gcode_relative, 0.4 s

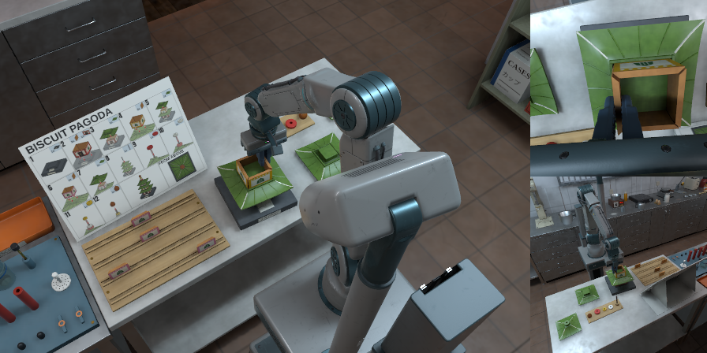R 449 10 131, 0 0 -100, 9 100 0, 7. Base. Camera -240 425 1195, 49 -30 -82, -53 -85 -1

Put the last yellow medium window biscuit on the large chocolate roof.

G91 G1 X-0.3 Y-0.1 Z-5.4 A0.0 B0.0 C0.0 S7.8
